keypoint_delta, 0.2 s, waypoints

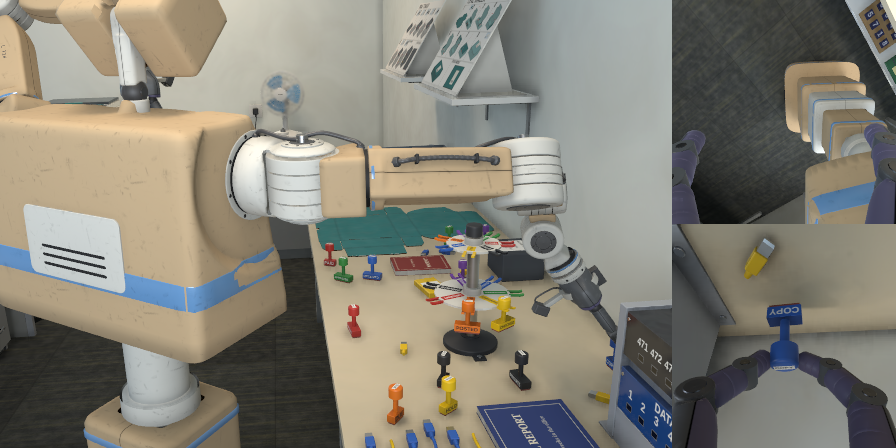R 469 529 1011, 59 80 -3, 5 0 100, 18, tips 0 -17 146, 0 17 146. L -384 222 1282, 0 100 0, 86 0 -50, 126, tips 0 75 146, 0 -74 147. Base. Camera 635, -1 29 96, 100 3 0

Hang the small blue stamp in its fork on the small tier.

R432456512493507522489507493t500509497i500486495 L500500499500500501500500501 B500500500
